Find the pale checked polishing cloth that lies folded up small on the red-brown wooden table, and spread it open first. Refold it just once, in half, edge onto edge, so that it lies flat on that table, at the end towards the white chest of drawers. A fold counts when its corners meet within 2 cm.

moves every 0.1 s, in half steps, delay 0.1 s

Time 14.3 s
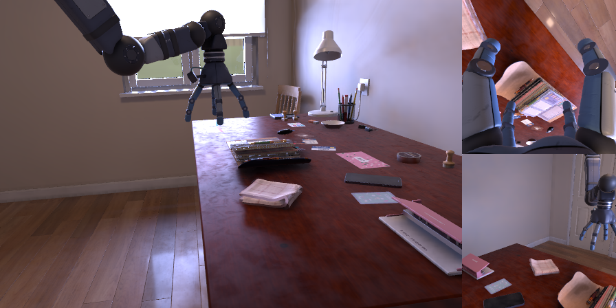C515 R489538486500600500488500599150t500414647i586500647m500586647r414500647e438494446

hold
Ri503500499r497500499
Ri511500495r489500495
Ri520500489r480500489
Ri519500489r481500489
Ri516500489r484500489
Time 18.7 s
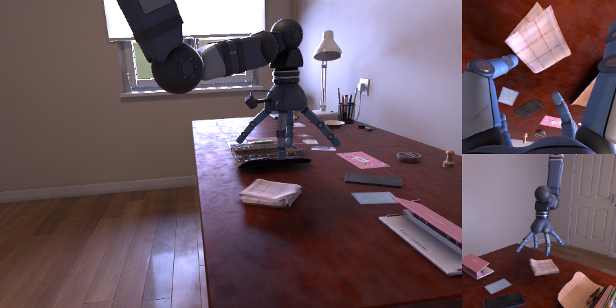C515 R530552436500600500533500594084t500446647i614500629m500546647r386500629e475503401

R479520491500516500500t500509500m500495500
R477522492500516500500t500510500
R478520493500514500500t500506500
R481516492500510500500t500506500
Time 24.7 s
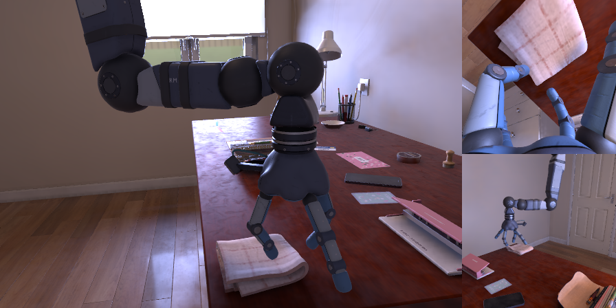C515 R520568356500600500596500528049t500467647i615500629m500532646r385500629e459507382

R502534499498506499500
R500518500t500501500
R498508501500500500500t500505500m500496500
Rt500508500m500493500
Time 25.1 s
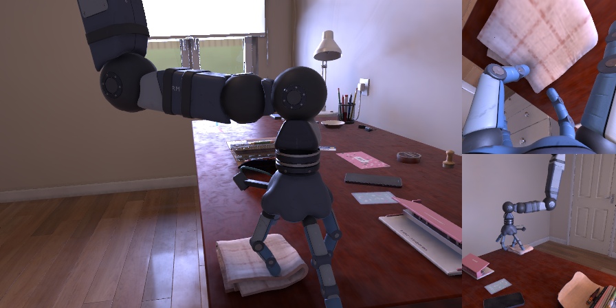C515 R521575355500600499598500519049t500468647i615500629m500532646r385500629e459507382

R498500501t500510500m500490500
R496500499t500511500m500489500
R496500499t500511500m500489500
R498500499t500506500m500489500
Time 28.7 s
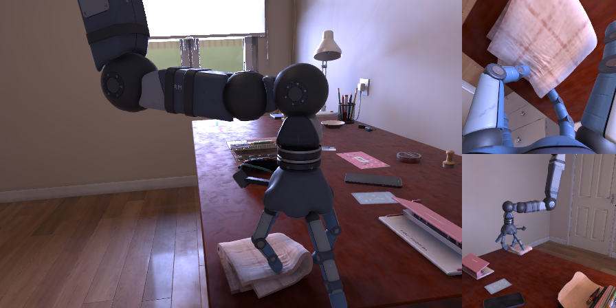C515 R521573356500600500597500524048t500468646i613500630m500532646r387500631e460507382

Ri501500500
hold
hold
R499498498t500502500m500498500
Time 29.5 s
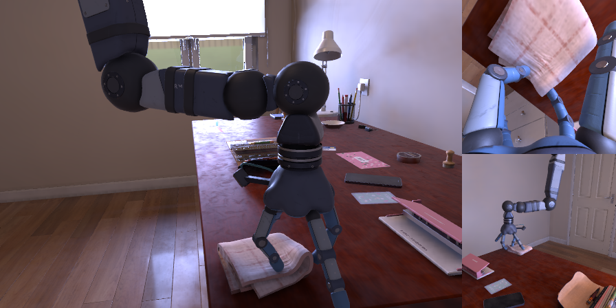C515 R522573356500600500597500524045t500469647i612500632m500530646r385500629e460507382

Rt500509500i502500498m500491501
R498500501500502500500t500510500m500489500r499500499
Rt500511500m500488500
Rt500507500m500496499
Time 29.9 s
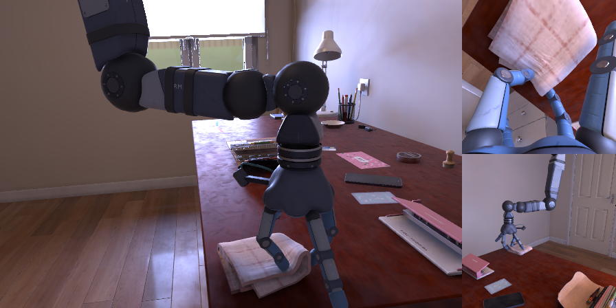C515 R521573356500600500597500523025t500480647i612500631m500521647r387500631e460507382

Rt500504498i502500498m500493497r500500499
Rt500506497i498500502m500488495r503500503
R498500499i495500504r506500505
R498500499500502500500i493500505m500493497r507500505
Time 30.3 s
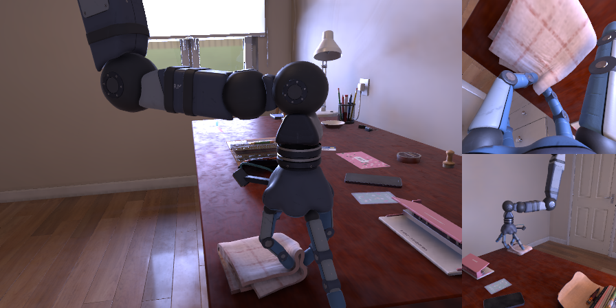C515 R521573356500600500597500523006t500488645i610500633m500510644r390500633e459507382

Rt500503499i493500505r507500505
Ri493500505r506500504
Ri493500504r507500504
Rr506500504
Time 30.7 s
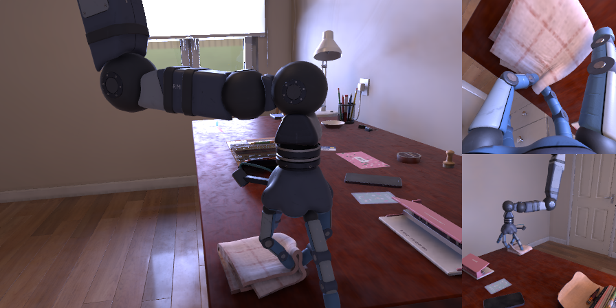C515 R521573356500600500598500522004t500488645i602500639m500509644r398500639e459507382

R499498502500502500500i496500502m500496498r506500504
R488490509500512500500i495500503r505500503
R476480519500522500500i494500503r502500501
R471476524500526500500i496500502
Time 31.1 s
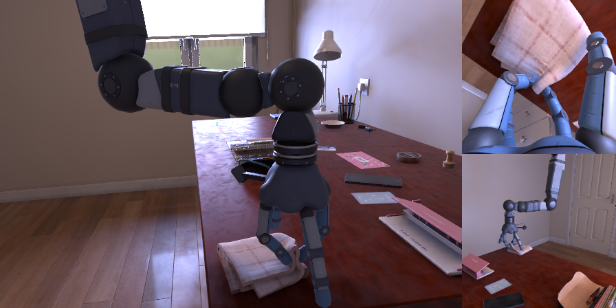C515 R519571357500600500599500516004t500489645i595500643m500509644r405500643e458507383

R473478522500526500500i498500501r501500500
R483486513500516500500i498500501
Rr502500501
Rr503500501
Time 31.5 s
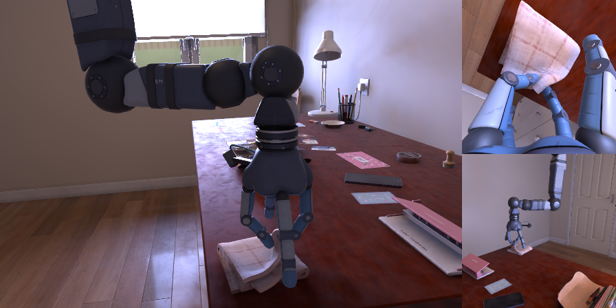C515 R514567361500600499600500501004t500489645i592500645m501509644r406500644e452508385

Ri499500500
R498500501500504500500
R489498507500518500500i499500500r502500501
R477496514500534500500
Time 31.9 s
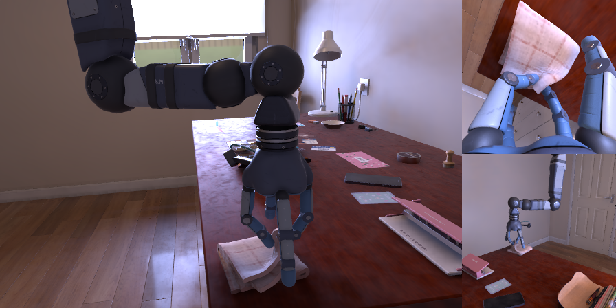C515 R514567361500600500600500499004t500489645i590500645m501509644r409500645e452508385

R465496524500552500500
R461498531500564500500
R462498535502568499500
R464500536502570499500
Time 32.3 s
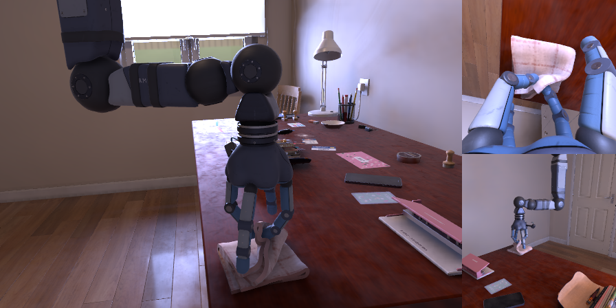C515 R507567367500600499591500460004t500489645i589500645m502509644r411500645e445507388

R466502538500570500500
R468504542501570502500
R472506543500570500500
R477506545500570500500
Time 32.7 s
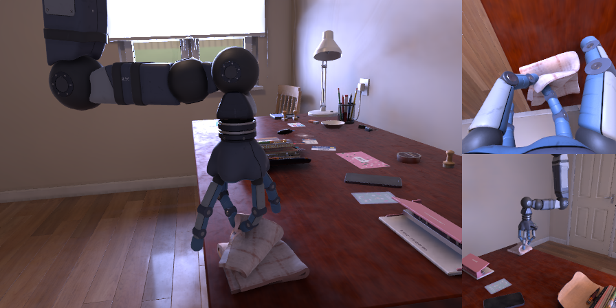C515 R500567375500600500559500419004t500489645i589500645m502509644r411500645e436506390

R485506552502570499500
R494506557502570499500
R504506561500570500500
R512506563500570500500
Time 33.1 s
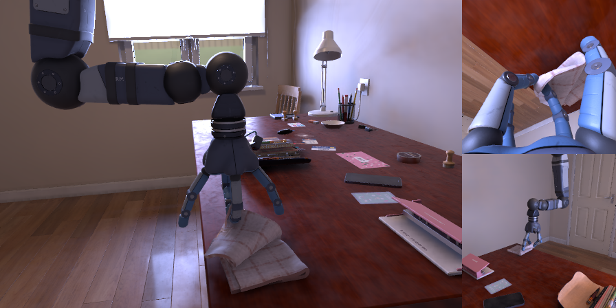C515 R497568387500600500512500401004t500489645i589500645m502509644r411500645e430505387

R521506563502568499500
R526508559502566499500
R537514554502564499500
R546518548500560500500
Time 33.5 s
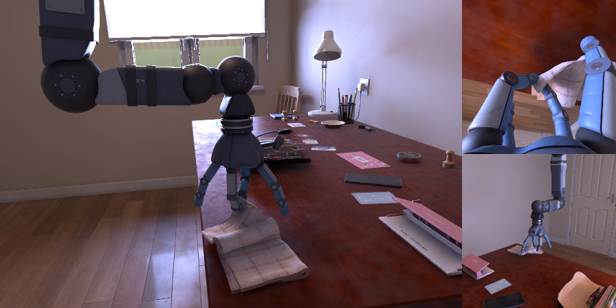C515 R502570400500600500463500407004t500489645i589500645m502509644r411500645e436506383

R546518540500552500500
R539516529500540500500r499500499
R522510515502522499500t500499500i507500497m498500500r493500497
R510502506t500494501i514500492m498508502r484500491
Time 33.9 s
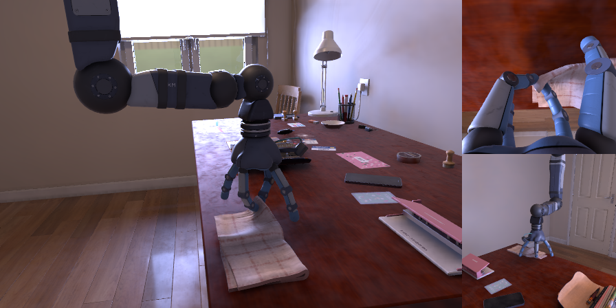C515 R511574407499600500433499425004t500489645i590500645m502509644r410500645e447508385

Rt500490502i518500489m498513503r485500491
Rr487500491
Ri511500492r488500491
Ri508500494r491500493
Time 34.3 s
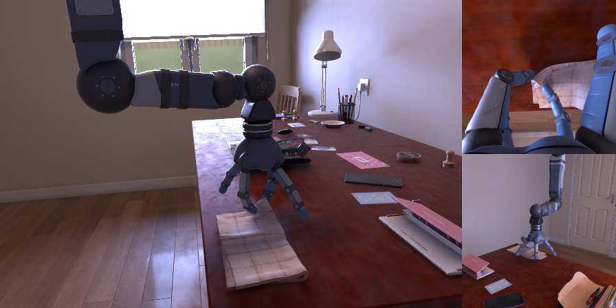C515 R511574408500600500433500426025t500479647i607500635m500520646r393500635e449508385

hold
hold
Ri501500499
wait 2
R493480496500488500500t500497500m500503500
R486462493500472500500t500493500m500507500
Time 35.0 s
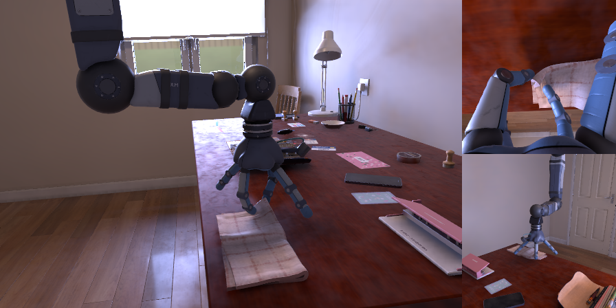C515 R511574408500600500433500426027t500478647i615500629m500522647r386500630e448508385

R479466491500452500500m500507500
R475478490500438500500t500496500
R470490489500428500500
R470494489500422500500
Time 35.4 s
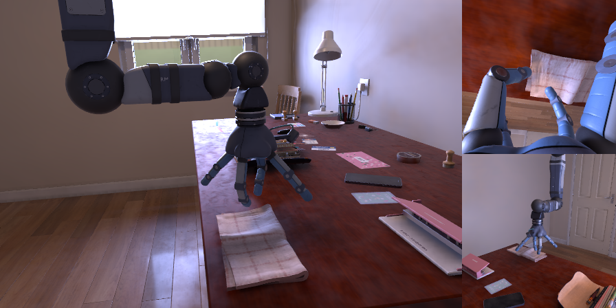C515 R507567406500600500460500408040t500472647i615500629m500528647r386500630e444507384

R470498487500420500500
R467498486500420500500
R468498488500420500500
R466498488500420500500
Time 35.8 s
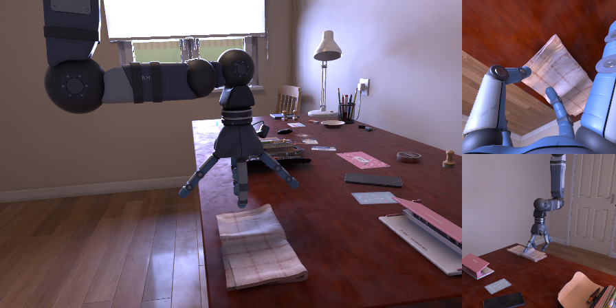C515 R500566403500600500518500402042t500471647i615500629m500529647r386500630e437506381

R465500486500420500500
R465500486500422500500
R470500487500434500500
R475500490500450500500
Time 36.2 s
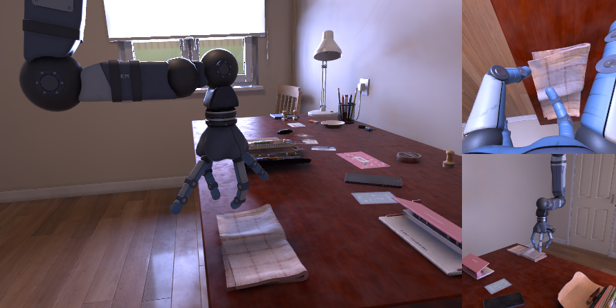C515 R493566400500600500570500429042t500471647i615500629m500529647r386500630e429505379

R486500495498472501500
R498500499500490500500
R502500499500498500500
hold
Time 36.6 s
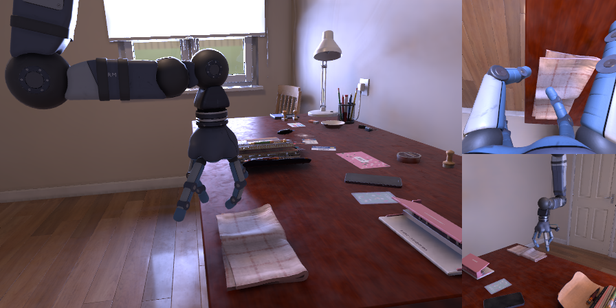C515 R490566399500600500585500447042t500471647i615500629m500529647r386500630e426504378

hold
R507522517500506500500
R513542532500510500500
R511544526500508500500
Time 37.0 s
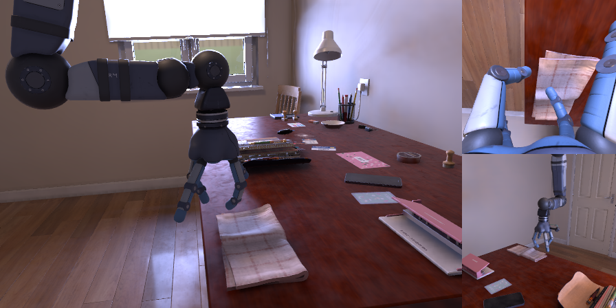C515 R490568400500600500584500446042t500471647i615500629m500529647r386500630e427504378

R505536511500506500500
R501528502
R500520500t500502500m500498500
R499512498t500506500m500495500
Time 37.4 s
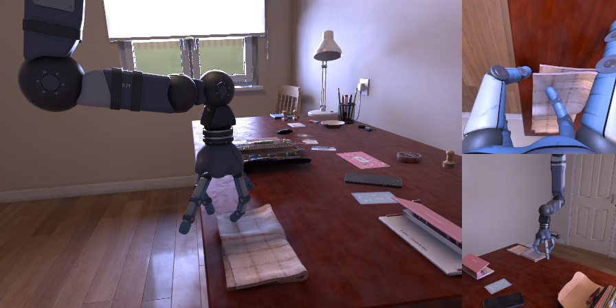C515 R492576404500600500582500442042t500471647i615500629m500529647r386500630e431505378

R501504498t500509500m500492500
R501504498t500510500m500489501
R501504498t500511500m501489501
R503502495t500506500m501490500
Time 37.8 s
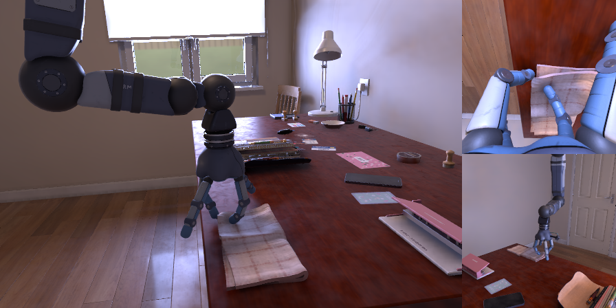C515 R493577404500600500582500442026t500480647i615500629m499522646r386500630e431505378

R501504496t500505500m501495500
R501504496t500503499m500498499
R501502496t500506497i497500503m500494497r503500502
R503502495t500507496i494500505m500491496r506500505
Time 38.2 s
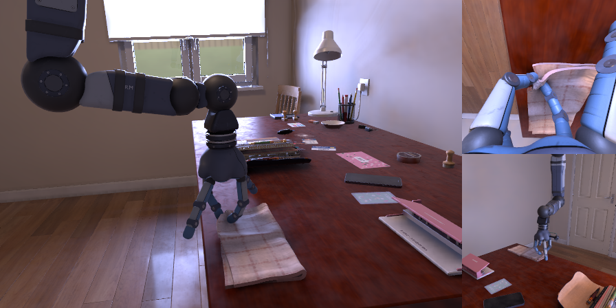C515 R494577403500600500582500442009t500488647i615500629m500513646r386500630e432505378

R503502495i494500505r506500505
R503502497i494500505m500494497r506500505
R505500497i494500505r506500505
R505500497i494500505r507500505
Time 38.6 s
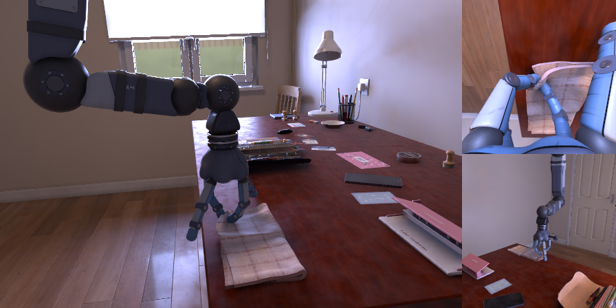C515 R494577402500600500582500443003t500490645i609500634m500510644r392500635e432505379

R505502497i494500504r507500504
Ri496500503r506500504
Ri497500502r506500504
R500500500i497500502r506500503
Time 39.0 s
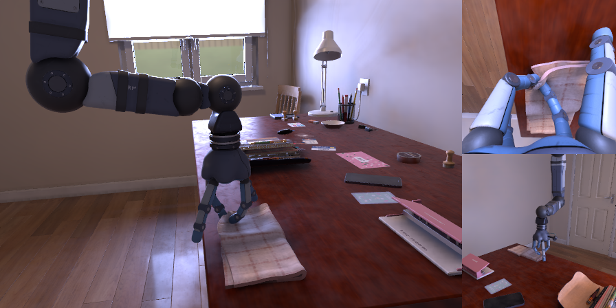C515 R495577401500600500582500442003t500490645i602500639m500510644r400500640e433506379

Ri499500501r503500501
R502498499i499500500r501500500
R513488493r503500501
R525476485i501500499r504500502
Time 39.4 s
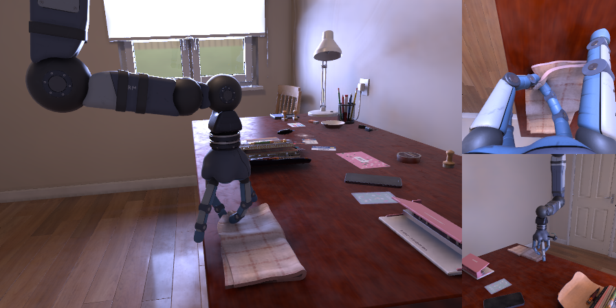C515 R495577401500600500582500443003t500490645i600500641m500510644r405500643e433506379

R530470482r504500502
R526472483r503500501
R518482489
hold
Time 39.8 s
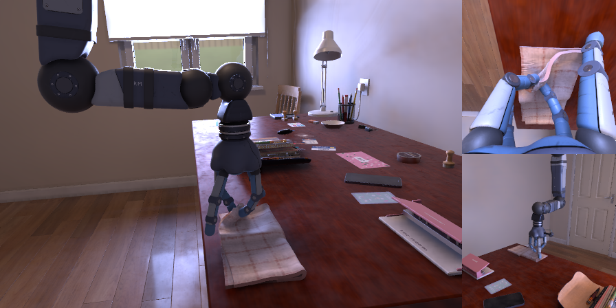C515 R501572398500600500582500443003t500490645i596500643m500510644r410500645e435506383

hold
hold
R520496489500492500500
R542494479500482500500
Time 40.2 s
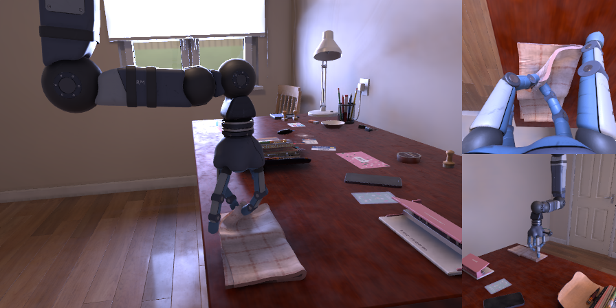C515 R501571397500600500582500443003t500490645i596500643m500510644r411500645e436506383

R564492475500474500500
R574492474500468500500
R584492480500460500500
R584492488500454500500
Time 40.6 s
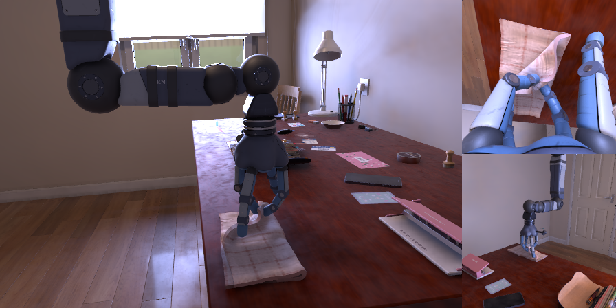C515 R514569392500600500591500458003t500490645i596500643m500510644r411500645e447508386

R584492497500446500500
R582492503500442500500
R570490513499440498500
R552490524499440498500
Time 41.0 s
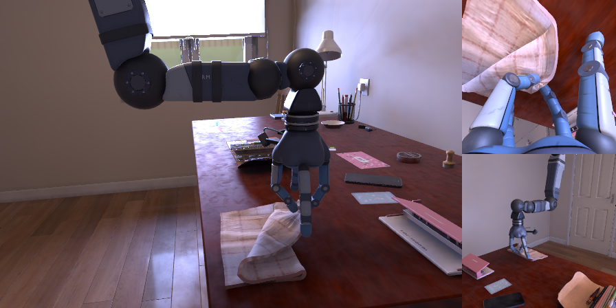C515 R532568391499600500600501496003t500490645i596500643m499510644r411500645e465506387

R535492538500440500500
R527492549500440500500
R520500553500440500500
R515510550500442500500
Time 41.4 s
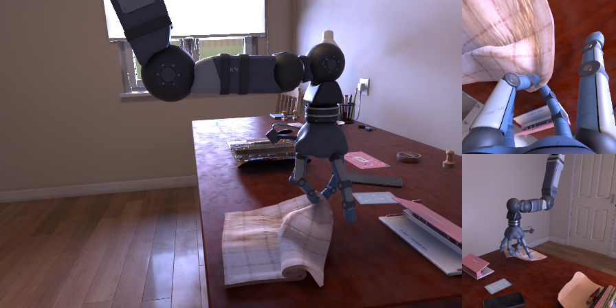C515 R541566399500600500592500540003t500490645i596500643m498510644r411500645e474504389

R513522542500446500500
R509532533500450500500
R506538521502460499500
R504538514502472499500t500504498
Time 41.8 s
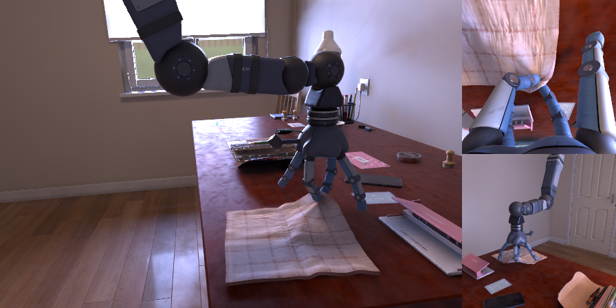C515 R544570408500600499568501574003t500490645i596500643m498510644r411500645e479502392

R502526506502486499500t500500499m502500499r493500497
Rt500491501i510500494m503508501r483500491
Rt500486501i515500489m502514502r481500489
Rt500487501m501514502r485500490
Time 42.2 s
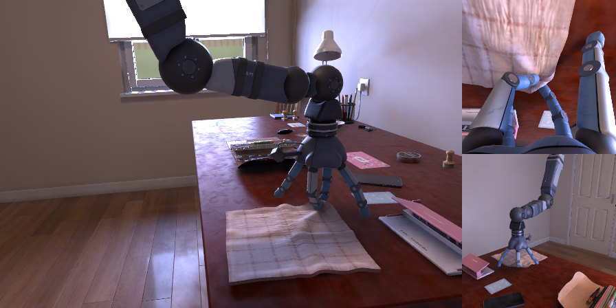C515 R544575410500600500557500582008t500488645i598500642m499512644r403500642e480502393

R500500500r490500492
Ri506500495m500504501
hold
R501496502t500498500m500502500r497500497
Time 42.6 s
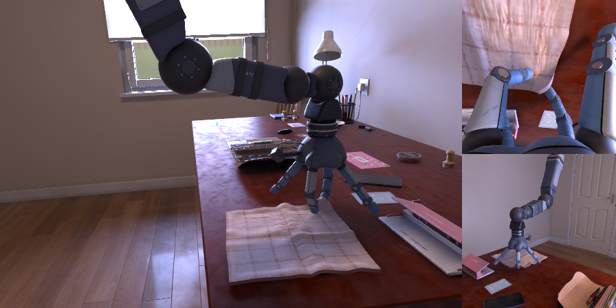C515 R544575410500600500557500582034t500475646i608500635m500525646r388500631e480502393

R506480507t500497501i504500497m500503500
R511464512
R512456515500500500500t500499500i504500496r497500497
R510458516i504500497
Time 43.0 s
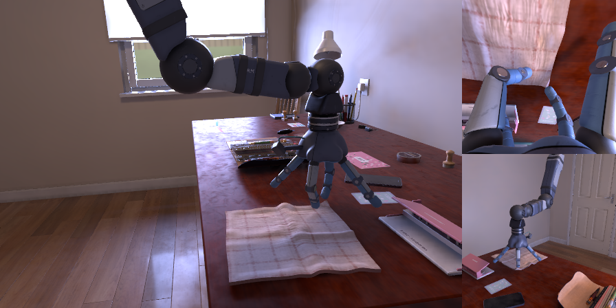C515 R545571411500600500558500582039t500472647i611500632m500527647r388500631e481502393

R506472509
hold
hold
hold
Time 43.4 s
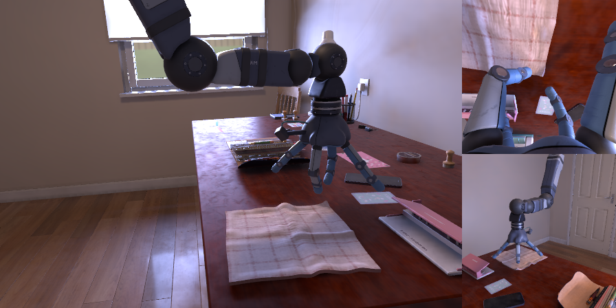C515 R547565413500600500558500582040t500472646i614500629m500528647r388500631e482501395

R504528501500508500500
R507554502500518500500
R504554501500516500500
R502540499500510500500
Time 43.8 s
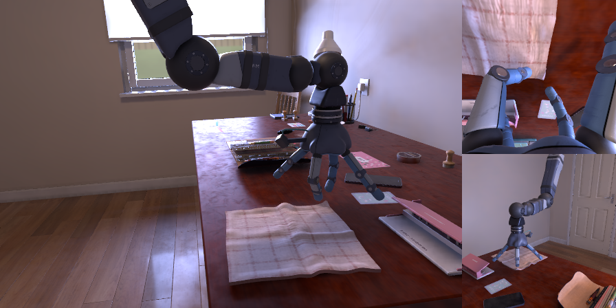C515 R547571413500600500563500578040t500472646i614500629m500528647r388500631e483500395

R500528500
R500520500t500501500m500498500r498500498
Rt500505500m500494500
R497506497t500499501m500491500
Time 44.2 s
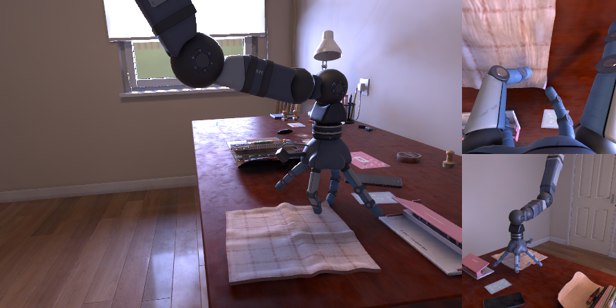C515 R548578413500600500566500575039t500473646i614500629m500528647r388500631e485499396

R495506497m500489500
R495506495m500489500
R492506492t500503500i499500501m500496498
R491506490t500508498i495500504m500493495r501500500
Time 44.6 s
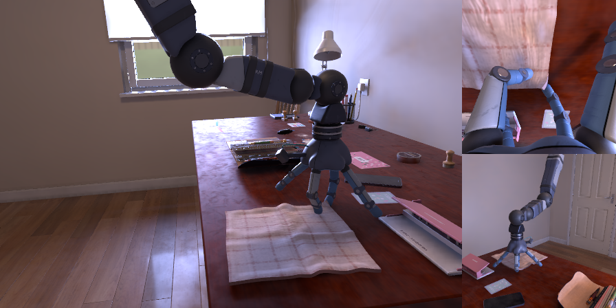C515 R548578413500600500566500575026t500475646i614500629m500517647r388500632e485500396

R492504492t500508498i494500505m500493495r504500503
R495504495i494500505r506500505
R495502495t500502500i494500505m500498499r504500503
R495502495i494500505r503500502
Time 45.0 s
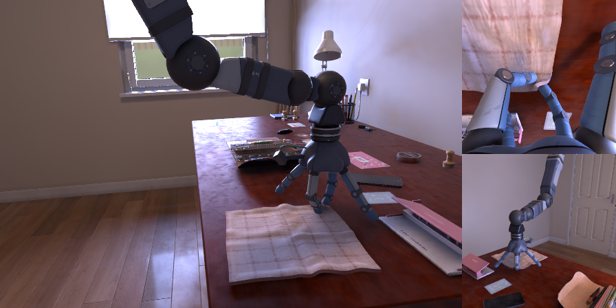C515 R546578411500600500566500575009t500484643i609500634m500509642r395500637e483501395

R495502495i493500505
R495500495t500499501i494500504m500499500r503500502
Rt500499501r503500502
Ri496500502r503500502
